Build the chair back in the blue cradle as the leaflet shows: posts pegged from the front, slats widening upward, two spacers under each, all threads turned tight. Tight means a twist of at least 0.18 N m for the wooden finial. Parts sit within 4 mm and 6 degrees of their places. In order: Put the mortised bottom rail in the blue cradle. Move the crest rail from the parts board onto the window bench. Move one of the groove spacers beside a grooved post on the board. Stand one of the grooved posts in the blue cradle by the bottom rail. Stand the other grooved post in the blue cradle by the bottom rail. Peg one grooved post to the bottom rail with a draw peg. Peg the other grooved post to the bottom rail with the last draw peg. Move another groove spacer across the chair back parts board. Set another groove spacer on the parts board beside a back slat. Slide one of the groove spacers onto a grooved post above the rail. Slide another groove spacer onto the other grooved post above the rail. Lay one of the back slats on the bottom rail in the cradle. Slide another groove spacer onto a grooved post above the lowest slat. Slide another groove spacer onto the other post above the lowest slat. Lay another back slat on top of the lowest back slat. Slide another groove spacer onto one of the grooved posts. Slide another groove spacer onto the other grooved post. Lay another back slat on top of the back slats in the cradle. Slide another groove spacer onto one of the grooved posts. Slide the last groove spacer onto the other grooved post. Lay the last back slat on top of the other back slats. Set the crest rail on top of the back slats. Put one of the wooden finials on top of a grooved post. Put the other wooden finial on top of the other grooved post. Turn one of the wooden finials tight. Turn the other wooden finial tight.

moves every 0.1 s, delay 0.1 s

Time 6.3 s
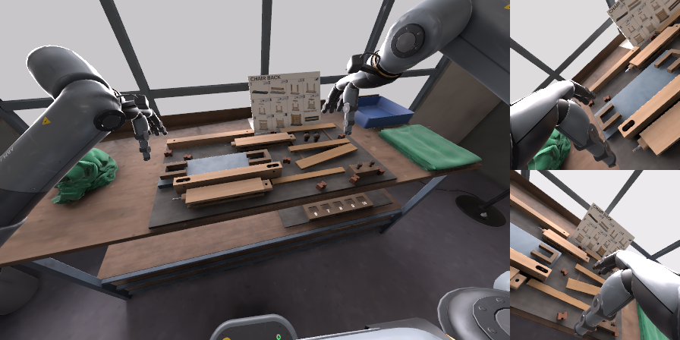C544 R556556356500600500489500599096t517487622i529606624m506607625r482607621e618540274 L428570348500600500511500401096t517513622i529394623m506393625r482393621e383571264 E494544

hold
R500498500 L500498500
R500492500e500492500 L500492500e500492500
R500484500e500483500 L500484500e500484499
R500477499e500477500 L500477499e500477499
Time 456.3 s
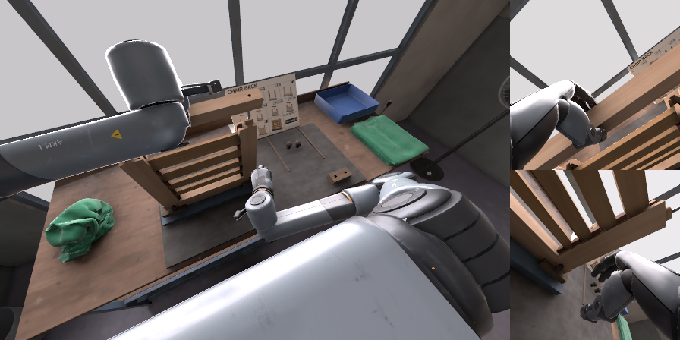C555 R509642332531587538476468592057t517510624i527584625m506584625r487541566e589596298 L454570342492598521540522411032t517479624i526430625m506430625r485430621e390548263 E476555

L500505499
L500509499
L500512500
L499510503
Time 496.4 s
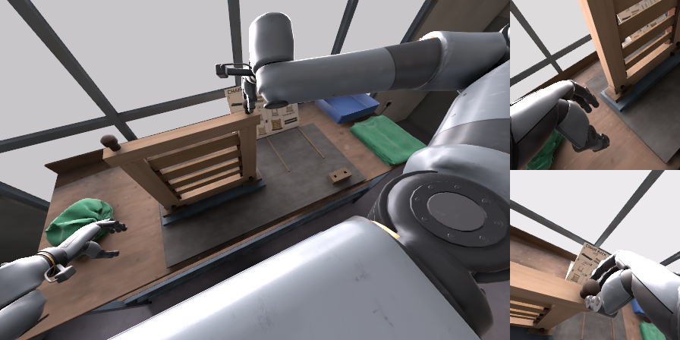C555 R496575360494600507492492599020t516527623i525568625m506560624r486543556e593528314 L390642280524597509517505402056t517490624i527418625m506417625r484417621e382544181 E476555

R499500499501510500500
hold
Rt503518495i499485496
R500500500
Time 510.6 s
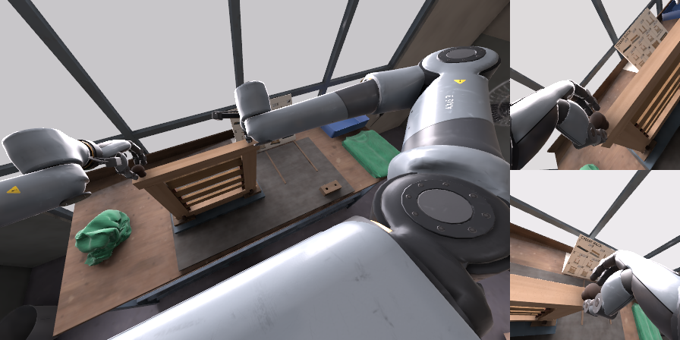C555 R494605360500600500494500600038t517519624i526574624m506575625r487540567e586539323 L410605324500600500516500401038t517480624i526426625m506426625r487460566e376531220 E476555

R501500499500450501500 L501499501500457501500
R501500500500452501500e515485484 L500500501500461500500
R500500501500456501500 L499500500500472500500
R499498501500461501500 L499500500500487501500
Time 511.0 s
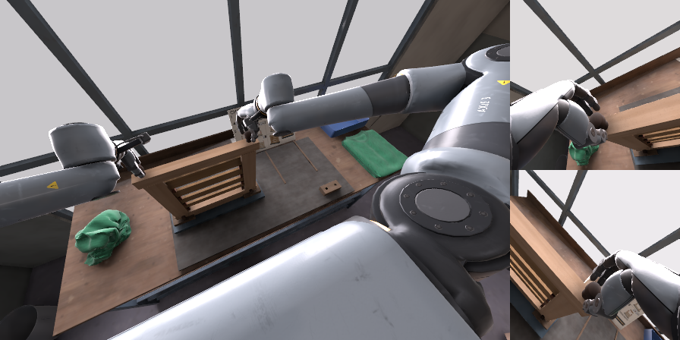C555 R494605359501600499431501572038t517519624i526574624m506575625r487540567e594535315 L409604324501600501571500430038t517480624i526426625m506426625r487460566e376532232 E476555

R498499499500464500500
R499499499500465500500
R500499499500464500500
R500499500500463500500e488513513
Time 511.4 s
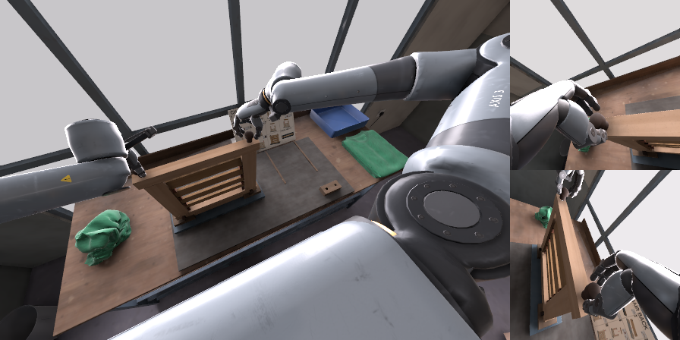C555 R494605359500600500403501525038t517519624i526574624m506575625r487540567e593532315 L410604324500600501579501438038t517480624i526426625m506426625r487460566e378533236 E476555

R500500499499459500500
R501501499499452500500
R500500499500447500500 L499500500
R500500499500445499500
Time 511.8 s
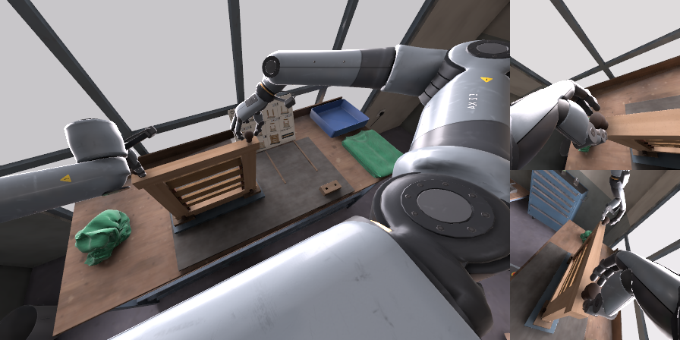C555 R494605359500600500407500464038t517519624i526574624m506575625r487540567e586538322 L410604324500600501578501438038t517480624i526426625m506426625r487460566e377533236 E476555

R500500499499447499500e457514522
R500500499499453499500
R501500500500466499500
R502501500501484498500
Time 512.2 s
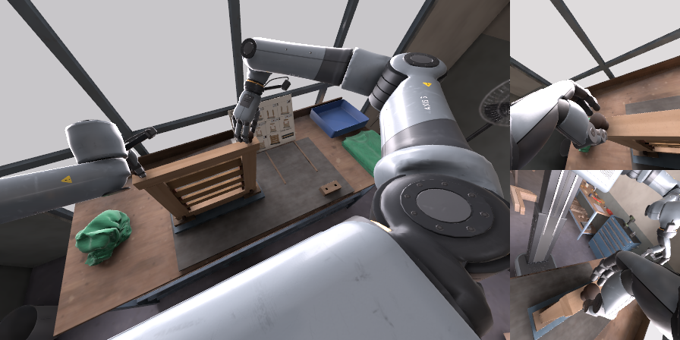C555 R494606359498600499457499410038t517519624i526574624m506575625r487540567e570545330 L410605324500600501578501438038t517480624i526426625m506426625r487460566e378533236 E476555

hold
R502500499500499499500
hold
hold
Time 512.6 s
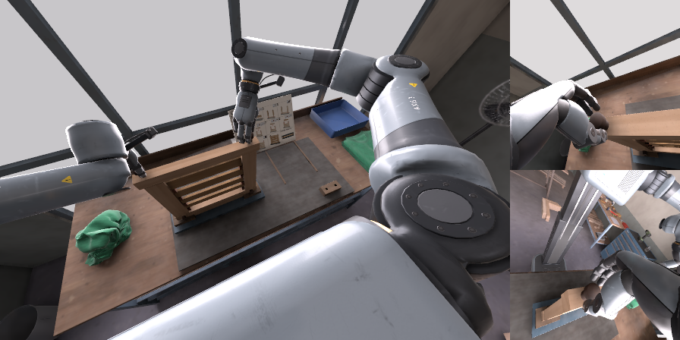C555 R495606359499600500470500404038t517519624i526574624m506575625r487540567e567546332 L410605324500600501578501438038t517480624i526426625m506426625r487460566e377533236 E476555

Rt500506500i500496500m500494500 Lt500494500i499507500m500506500
R500500501 L500500500
Rt500506500i500496500m500494500 Lt500494500i499507500m500506500
R501499500500502500500t500500499i500496500m500496499 L501500500500501500500t500497499i500503499m500501499
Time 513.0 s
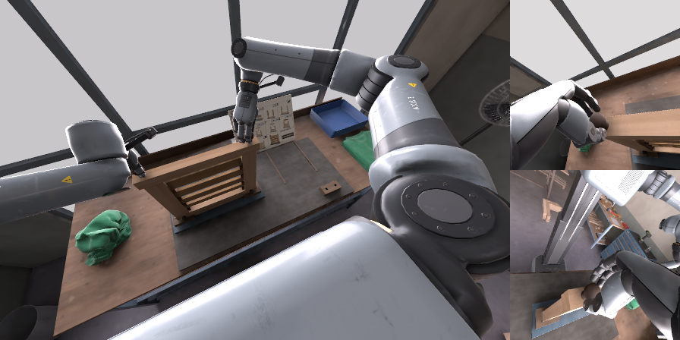C555 R495606359500600500471499404031t517523624i526571624m506570625r487540567e567546331 L410605324500600501578501438030t517477624i526431625m506430625r487460566e377533236 E476555

R500500499500510500500t500503499i500499500m500498499 L501500500500509500500t501491497i500505498m500503498r500500498
R500500499500521500500t501510497i500497499m500496498r500500498e516494495 L500500500500520500500t502485496i499508498m500505498r500500497
R500500499500535500500t502519495i500493498m500492497r500500497 L500500500500535500500t502483496i499508498m500506498
R499499499500546500500t503526492i499489497m500489496 L500499499500547500500t501482495i499510497m500507498r500500497e496494464
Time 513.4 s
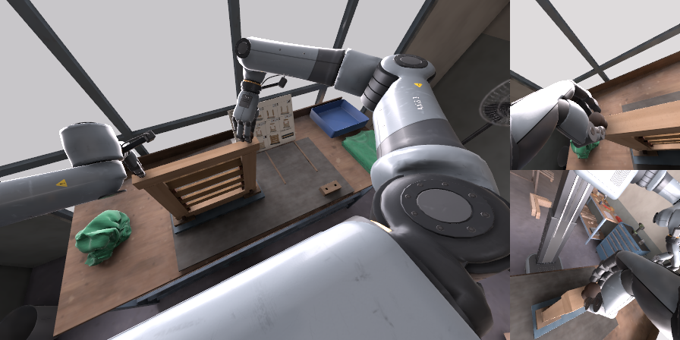C555 R495605359500600500456500410026t517525623i525568624m506567624r487540567e570544330 L410605324500600501569501427025t517474623i525434624m506432624r487460565e377533232 E476555

R499499499500552501500m500489496r500500497 L501499498500553500500i499509497r500500497
R500499499500552501500i499489497m500489496r500500497 L501499499500552500500i499510498m500508498e501488478
R500499500500545501500t503522493r500500497 L500499500501545500500t501484496i499509498m500507498r500500497
R499499501500537501500t502520495i499491498m500490497r500500497e520484483 L499499501501537499500t501485496
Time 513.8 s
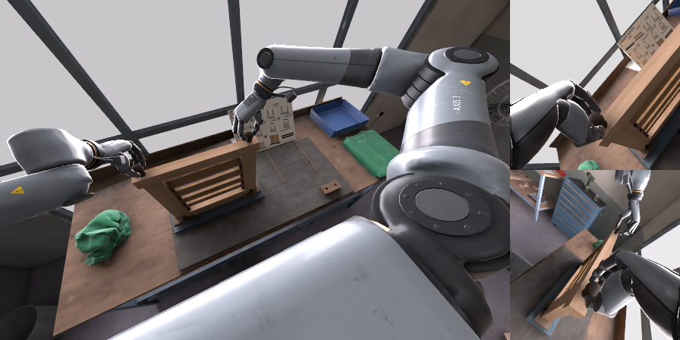C555 R494605360501600499408500461023t516527623i525568624m506566624r487540563e585539323 L410605324499600500504500400023t517473623i525434624m506433624r487460561e376529220 E476555

R499499501500533500500t502517495i499492498m500492497r500500497 L499499501500533499500t501487497i499507498m500505498r500499497
R499499501501533500500t502515496i499493498m500493497 L500500501500533500500t501489498i500506499m500504499
R500499500501533501500t502513497i500494499m500494498r500501497 L501499500500533501500t501490498i500505499r500499498e502497515
R500499499501533501500t502512497 L501499500500533501500t500491498m500503499r500499498
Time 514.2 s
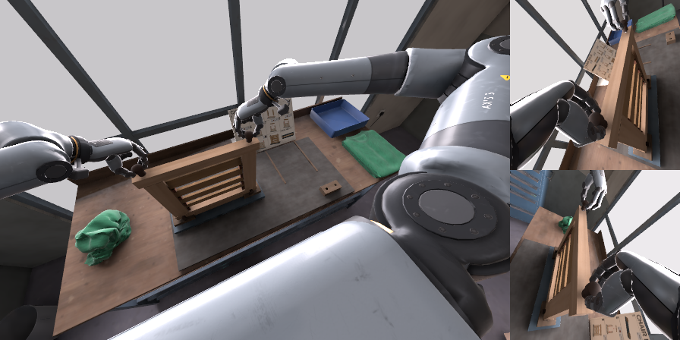C555 R494605360501600499401501513023t516527623i525568624m506566624r487540559e593534316 L410605324500600501453501412024t517474623i525434625m506433624r487459558e377526221 E476555

R499500500500535500500 L501500500500535500500t500492498
R498500500500538501500t502511498i500495499m500494498r500501499e504515499 L502500500499539500500t500493499i500504499m500502499r500499499
R499500501501540501500t501510498m500495498e502521503 L502499500499542500500t500494499i500503499r500499500e503513530
R500500501501545500500r500502499 L501499500499546500500
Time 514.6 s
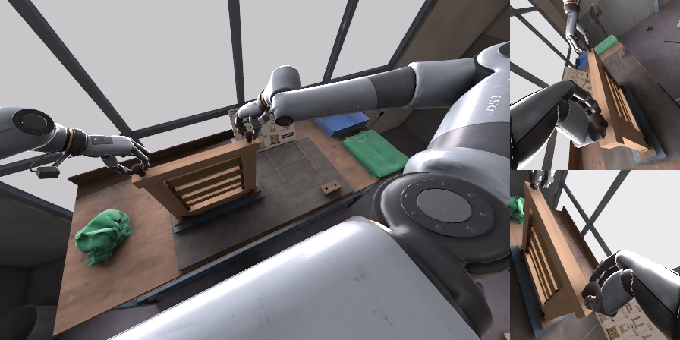C555 R494605360500600498420501561024t516526623i525568624m506566624r487541557e596535314 L410604324499600502416500446025t517475624i525434625m506433624r486458556e377529230 E476555

R500500501500550500500i500496499 L501500500499551500500r500500501e510514542
R500500502501553500500t502510498 L501500500499553500500t500492498
R500500502501554500500 L501500500499554500500t500491498e518511544
R501500501500554499500e458513527 L501501500499554501500
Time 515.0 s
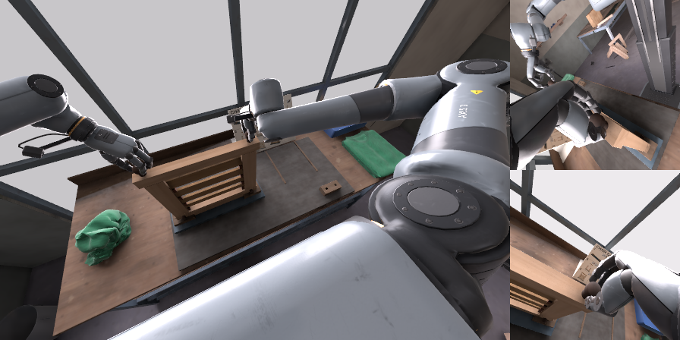C555 R494605360499600499479501598024t516526623i525568624m506566624r486543556e590543320 L411604324500600502401500515025t518476624i525435625m506433624r486457557e380535246 E476555

R501500501500553499500e454508525 L501500500500553502500t499490498i500503499m500502499r500500499
R502500500500548499500e458506520 L502500499500549502500t499490498i500504499m500503499
R502499500500541499500 L501500499499542501500t499489498
R501499500500526498500e476490508 L501500500499526501500i500505499e509503511
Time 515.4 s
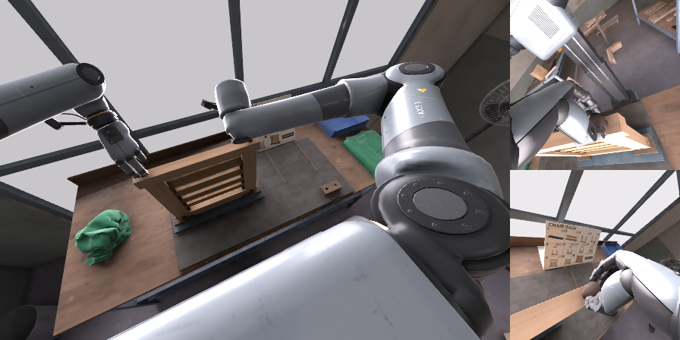C555 R495605360498600499553502585024t517526623i525568624m506566624r486543556e573547329 L411604323502600503439499579025t518475624i525434625m506433624r486457557e388538260 E476555

L501500500499510502500m500504499
R501499500500502499500
hold
Rt502511498 Lt500492498i500504499m500503499
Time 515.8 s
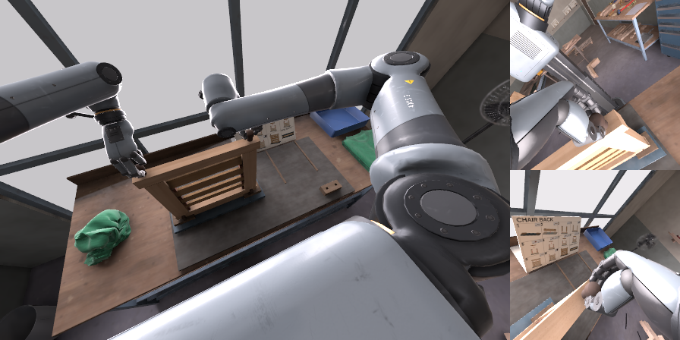C555 R495604360499600500571501571024t517526623i525568624m506566624r486543556e567544332 L411604323501600501459499591024t517474624i525434625m506433624r486457556e391538263 E476555

Rt501509498m500496499 Lt500494498i500503499m500502499
Rt500503500i500499500m500499500 Lt500497500i500501500m500501500
Rt500499500i500501500m500501500 Lt500500501i500499500m500499500
Rt500499500m500501500 Lt500501500
Rt500499500i500502500m500502500 Lt500501500i500498500m500498500
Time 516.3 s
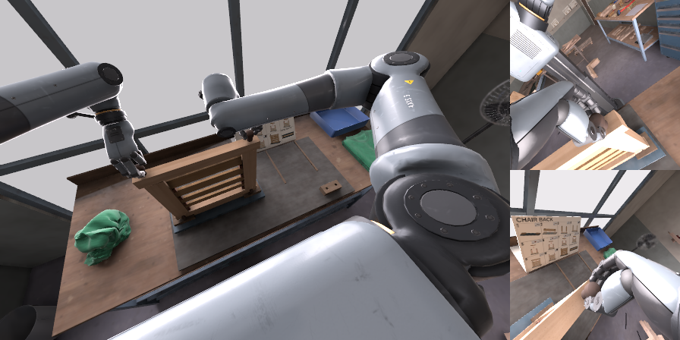C555 R495604360499600500571501571027t516524624i526569625m506567624r486543556e567544332 L411604323501600501459499591027t517476624i525433625m506432624r486457556e391538263 E476555

Rt500498500i500503500m500503500 Lt500502499i500497500m500497500
Rt500496500i500505500m500506500r500499501 Lt500505499i501494500m500494500r500500501
Rt501496499i500503500r500499505 Li501494500m500496500r500501505
Rt501497499i500502500 Lt500503500r500503506
Rr500499505 Lt500501500m500499501r500502507
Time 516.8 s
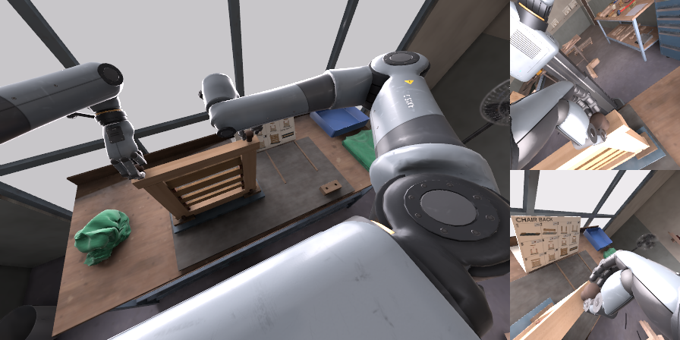C555 R495604360499600500571501571036t516520624i526573625m506572624r487542558e566544331 L411604323500600501459499591036t517480623i526428625m506427624r487458558e390538263 E476555

R500500500500499500500t500500501m500501500r500499505 Lr500501505
R500500500500492500500r500499505 L500500500500492500500t500499500r500500504
R500500500500481500500t500501500r500499504 L500500500500481500500
R500499500500467500500t500501500 L500500499500466500500e489496485
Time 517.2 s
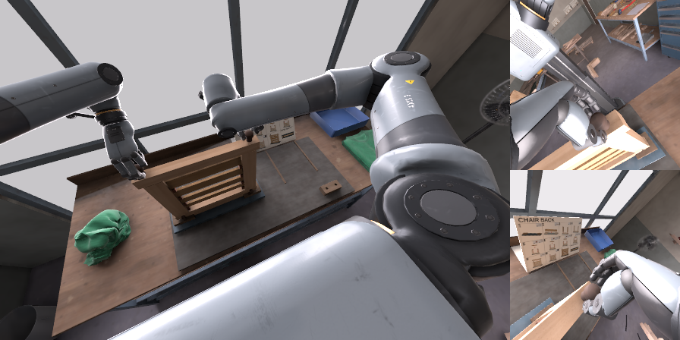C555 R495604360499600500567501574038t517519624i526573625m506574624r487541564e567544331 L411604323500600501455499589039t517481623i526426625m506426625r487460565e390538262 E476555

R500499499500454500500 L500499499500454499500r500500501
R500500498500448501500 L501499499500448499500
R500500498500447501500e543488474 L500499499500447500500e480492462
R500500498500447501500 L500499500501447500500
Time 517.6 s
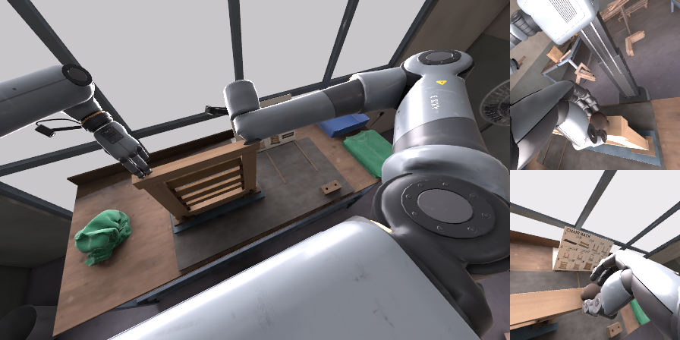C555 R494605360500600499513501599038t517519624i526574625m506574624r487541566e581541325 L411604323500600501412499547038t517481623i526426625m506426625r487460567e384537253 E476555

R500500499500447501500 L500499501501447499500e485486456
R500500499500449501500 L500500500500450499500
R500499500501453501500e511484486 L499500500501453499500
R500499501500458501500 L499501500501457499500
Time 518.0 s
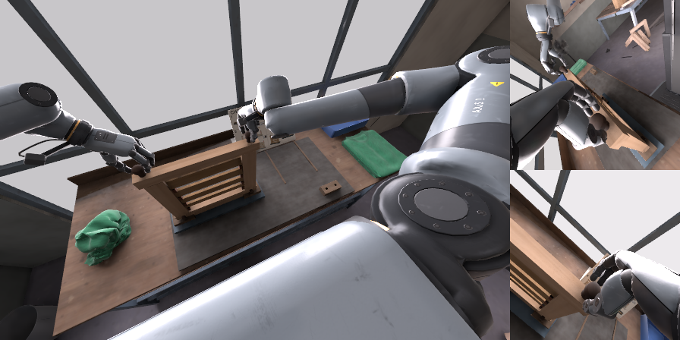C555 R494605359501600499440501580038t517520624i526574625m506574624r487541566e594536316 L411604324499600500404499472038t517480623i526426625m506426625r487460567e378532236 E476555

R500499501500462501500 L499500500501461500500e500483475
R500499500500464501500 L499500501500463500500
R500499501500466500500 L500499501501465500500e503484484
R500500501500467500500 L501500500501468500500
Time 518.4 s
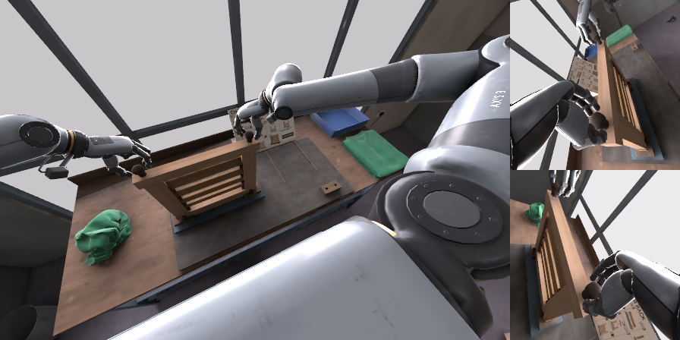C555 R494605359500600500406500533038t517520624i526574625m506574624r487541566e594531314 L410604324499600500436499423038t517480623i526426625m506426625r487460567e377525225 E476555

R499500500500468500500e490514512 L502499500501470500500
R499500498499468500500 L501500499501470500500e496511489
R500500498499465500500 L501501499501465500500e494522493
R500499499500460500500 L499501500501460499500e494524499
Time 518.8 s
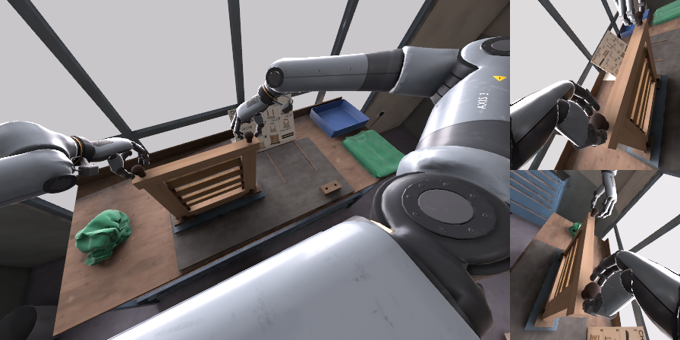C555 R494606359500600500401500486038t517520624i526574625m506574624r487541566e590535319 L410604324499600500477500403038t517480623i526426625m506426625r487460567e377524220 E476555

R500500500500455499500 L499499501501455499500
R500501500500451499500 L499499501500450500500
R501501501500451499500 L500500501500451500500
R502501501500455499500 L501500501500456500500
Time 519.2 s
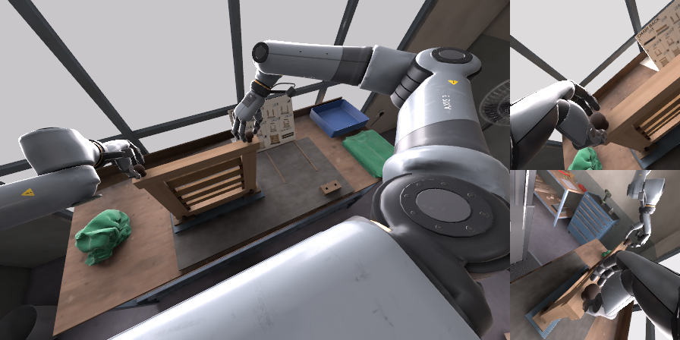C555 R494605359499600500430499429037t517520624i526574625m506574624r487541566e578542327 L410604324500600500542500409038t517480623i526426625m506426625r487460567e376532225 E476555

R501500501500467499500 L500500500500467501500
R501500499500484498500 L500500499499484501500
hold
R501499499501500499500 L501499498
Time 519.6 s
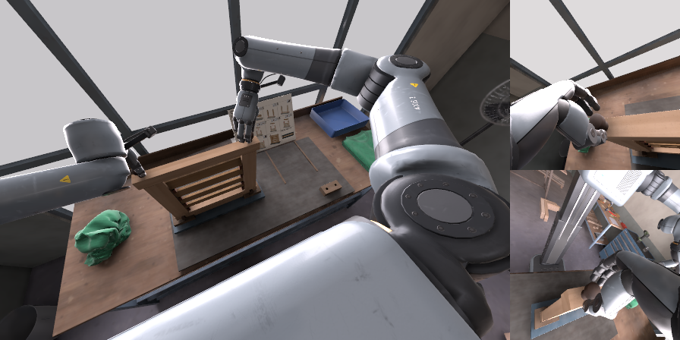C555 R495605359499600499470499405038t517520624i526574625m506574624r487541566e567545331 L410604324500600501579500438038t517480623i526426625m506426625r487460567e377534235 E476555

hold
Rt500505500i500495500m500495500 Lt500495500i500505500m500506500
L500500500
R499500501t500505500 Li499505500m500506500
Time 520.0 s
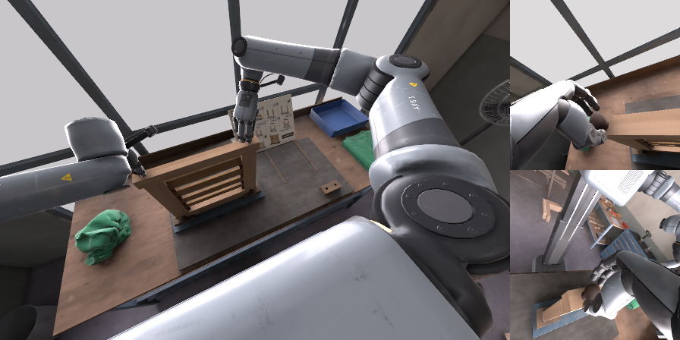C555 R495605360500600500470500404036t517520624i526573625m506573624r487541566e567545332 L410604324500600501579500438036t517480623i526427625m506427625r487460567e377534236 E476555

Rt499500500i500496500m500495500 L500500499t500496500i500505500m500504500
R499499499500505500500t500507498m500498499 L500500499500505500500t500501500i500501500m500501500
R500500499500515500500t501517495i499493498m500494497r500500497e512496496 L500500499501514500500t501492498i500504499m500505498r500500499
R500500499500528500500t503526492i499490497m500491496 L500500499500528500500t501485496i500507498m500508497r500500497
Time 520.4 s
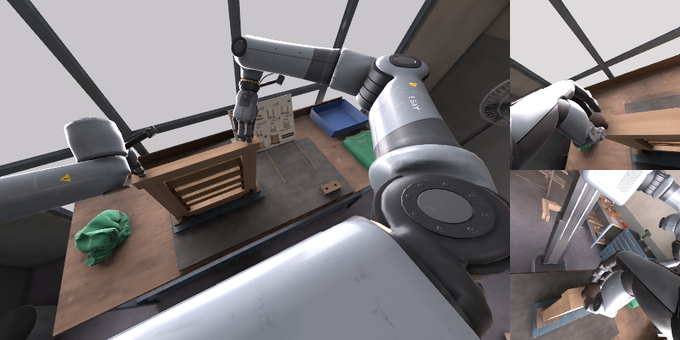C555 R495605360500600500468500405027t517524624i525568625m506567624r487541566e567545331 L410604324500600500577500436027t517476624i525432625m506432625r487460567e377534235 E476555

R500500499500541500500t503522494m500492498r500500497 L501500499500542500500t501483496m500508497
R500499499500550501500t503519495r500500497e540485480 L501500499500550500500t501483496i499507498m500508497r500500497
R500499499500553501500t503520494i499489497m500492498r500500497 L501500499500553500500t501483496i499508498r500500497e500492473
R499499499500549501500t503519495m500493498 L500500499501549499500t501482495i499509498m500510497r500500497e502487483
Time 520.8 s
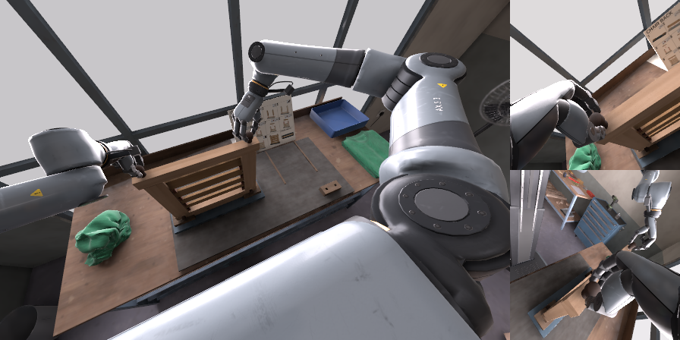C555 R494605360500600500422500437024t516527623i525568624m506566624r487541563e579541326 L410604324499600500532500405024t517474623i525434624m506433624r487460564e375533223 E476555

R499500500500541501500t503517496i499491498m500494498r500500497 L499500501501541499500t501483496i499508498m500509497r500500497
R499500501500535500500t503515496i499492498m500495498 L499500502500536499500t500485496i499507498r500500497
R499500501500533500500t503513497i499493499m500496499r500501497 L500500501500534500500t500487497i500506499m500507498
R499500500501533500500t503512497 L500500500500533500500t500489498i500505499r500499498e502495513
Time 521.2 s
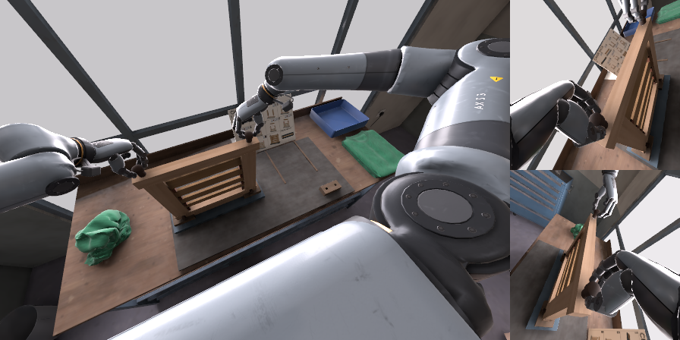C555 R494605360500600499400500495024t516527623i525568624m506566624r487541559e590535318 L410604324500600500469500405024t517474623i525434624m506434624r487460560e376528220 E476555

R500500500501533500500t502511497i499493498m500497499 L500500500500533500500m500506498r500499498
R500500500500534501500t502510498i499494498r500501499 L501500500500534500500t500490498i500504499
R499500500500537501500t502509498i500495498m500497499e506509496 L501500500500537500500t500491498m500505498r500499499
R499500500501539500500r500501499 L501500501500540500500t500492498i500503499e502512528
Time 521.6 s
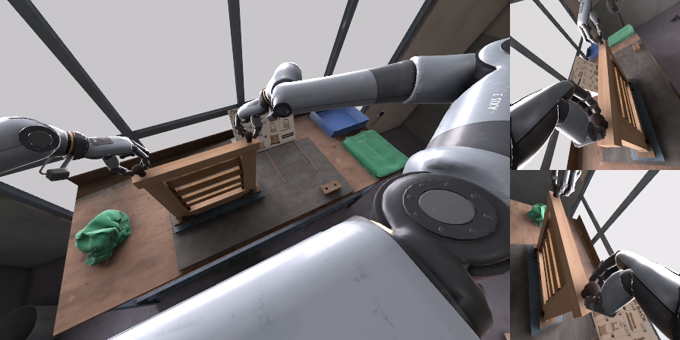C555 R494605360500600499410501543024t517526623i525568625m506566624r487542557e595533314 L410604324499600501428500431025t517475624i525434625m506434625r487459557e376528226 E476555

R499500501501543500500t502511498i499494499 L501500500499544500500t500493498m500504498r500498499
R499500501501549500500t502513497i499493499m500496499 L501500500499549500500i500502500m500504499
R499500502500553500500t502514497 L501500500499553500500t500491498e512515544
R500500502500553500500t503513497 L501500500499554500500t500488497i500503499m500505498
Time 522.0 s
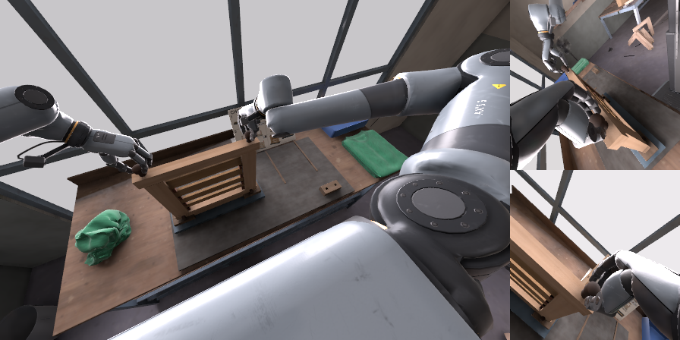C555 R494605360499600499454501589024t516526623i525568625m506566624r486543556e593538317 L411604324500600502401500488025t517476623i525434624m506434624r486457556e378534239 E476555

R500500502501553499500t503512497 L501500500499554501500i500504499e520507544
R501500501501554499500t503511497 L501500500499554501500t499489498m500504499
R501500500500551499500t503510498i499494498m500497499e457512522 L502500500500551501500t499487498m500505499
R501500500500545499500e461502516 L502500500500546501500t499487497i500504499
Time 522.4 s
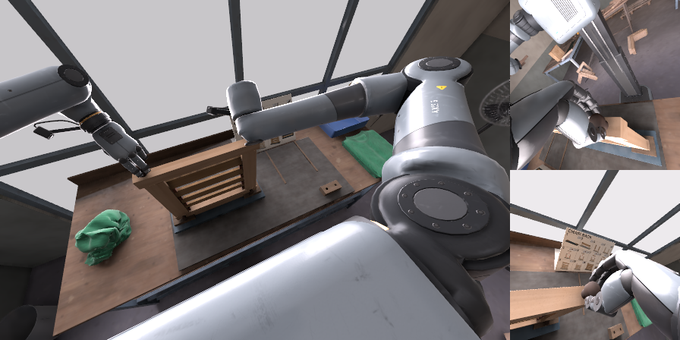C555 R495605360498600499531501595024t517526623i525568625m506566624r486543556e579545327 L411604323501600502421500562025t517475623i525435624m506434624r486457556e386538256 E476555

R501500500500532499500t502510498 L501500500499533502500t499488497
R501499500500516499500t502511498e486495505 L501500499499516502500t499490498i500503499m500505498
R501499500t502513497i499493498m500496498 Lt499492498m500504498
Rt502511498m500497499 Li500502499
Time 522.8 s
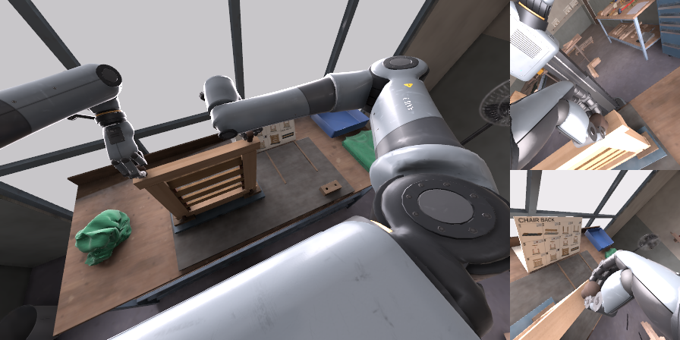C555 R495606360498600500571501571025t517526623i525568624m506566624r486543556e567546331 L411605323502600502459499591024t517475623i525434625m506434625r486457556e390540262 E476555

Rt502509498i500495499m500498499 Lt499495499i500501500m500502499r500501501
Lt499492498i500502499m500503499
Rt502509498 Lm500504499
R501500502 Li500503499
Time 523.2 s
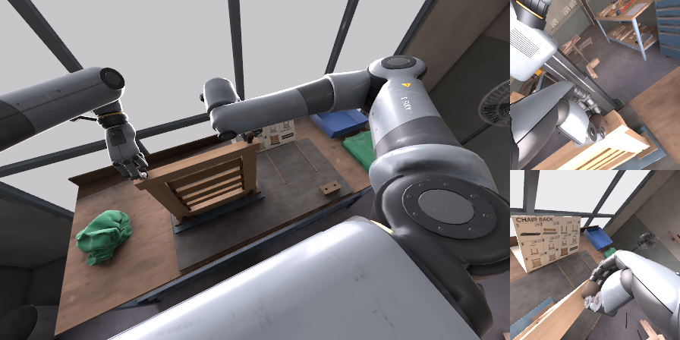C555 R495607360499600500571501570025t517526624i525568624m506566624r486543556e567546332 L411606323501600501459499591025t517475623i525434624m506433624r487458557e390540263 E476555

Lt499491498m500505499r500499499
Lt499489498i500504500
hold
Lt500489498i500504499m500506498
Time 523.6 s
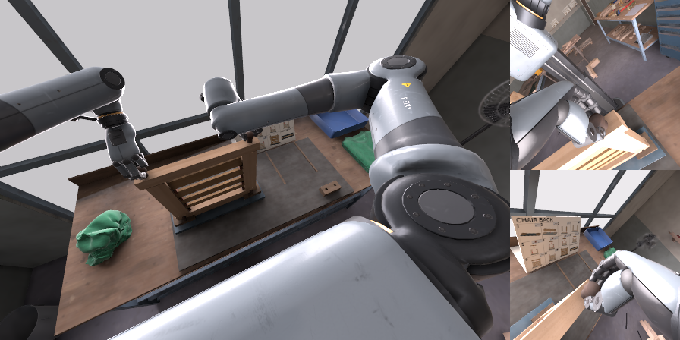C555 R495607361499600500571501570025t517526624i525568624m506566624r486543556e567546332 L411606323501600501459499591025t516475623i525434624m506433625r486457556e390540263 E476555

Rt501507498i500496499 Lt500492498i500503499m500504498
Rt500502500i500499500m500499500 Lt500498500i500501500m500502500
Rt500499500i500501500m500501500 Lt500501500i500499500m500499500
Rt500499500i500502500m500502500 Lt500501500i500498500m500498500
Rt500499500i500502500m500503500 L501500500t500502500i500498500m500498500
R501500500t500498500i500503500m500503500 Lt500502500i500497500m500497500
Rt501497500i500504500m500504500 Lt500505500i501494500m500494500r500501502
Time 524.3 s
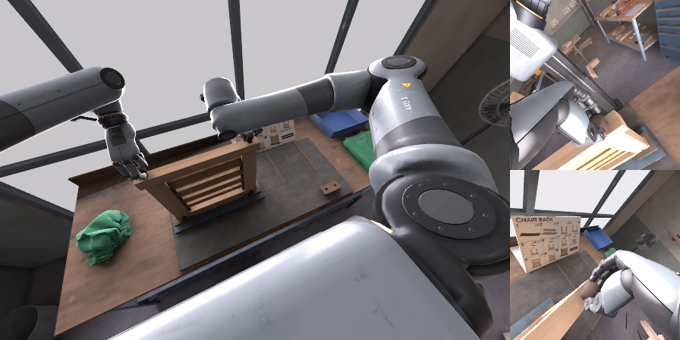C555 R495607361499600500571501570029t517523624i526570624m506568624r486543556e567546332 L411606323501600501459499591029t517477624i525432624m506431625r486457556e390540263 E476555

Rt501497500i500503500 Lr500501505
Lr500501505
Lt501500500m500499500r500501505
R500500500500499500500 L500500500500499500500t500499500r500501505
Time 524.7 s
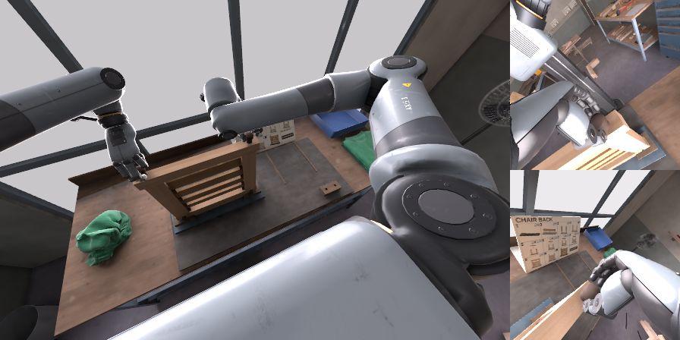C555 R495607361499600500571501570037t517519624i526573624m506572624r486543556e567546331 L411606323501600501459499591039t516482624i526427625m506426625r487458560e390540263 E476555

R500500500500491500500t500500499 L500500500500491500500r500501504
R500500500500480500500 L500500500500480500500r500501503
R500499500500465500500 L500500500500465500500r500501502
R499499499500453500500t500501500 L501499500500453499500e484494475
